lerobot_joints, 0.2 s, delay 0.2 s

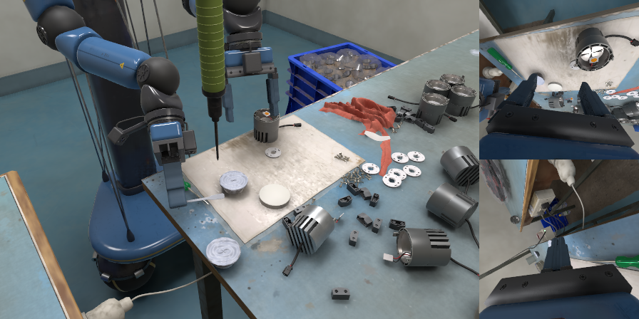R joints -13 16 77 -36 -54 -41, 683 -187 51, 72 -32 -62, -56 27 -79, 0. L joints -18 17 95 3 -86 -4, 601 38 96, 41 -18 -89, 38 93 -2, 82. Torso joints 745. Camera 1094 -367 490, -62 47 -63, 61 79 -1
{"right_j1.pos": -12.6, "right_j2.pos": 15.9, "right_j3.pos": 77.5, "right_j4.pos": -35.6, "right_j5.pos": -53.7, "right_j6.pos": -41.1, "right_grip.pos": 0, "left_j1.pos": -17.6, "left_j2.pos": 17.3, "left_j3.pos": 94.8, "left_j4.pos": 3.0, "left_j5.pos": -85.6, "left_j6.pos": -4.0, "left_grip.pos": 88, "t1.pos": 744.8}

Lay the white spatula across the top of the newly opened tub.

{"right_j1.pos": -22.4, "right_j2.pos": 14.2, "right_j3.pos": 79.4, "right_j4.pos": -41.3, "right_j5.pos": -59.9, "right_j6.pos": -32.0, "right_grip.pos": 0, "left_j1.pos": -13.9, "left_j2.pos": 20.7, "left_j3.pos": 93.8, "left_j4.pos": 0.7, "left_j5.pos": -102.9, "left_j6.pos": -2.4, "left_grip.pos": 88, "t1.pos": 744.8}
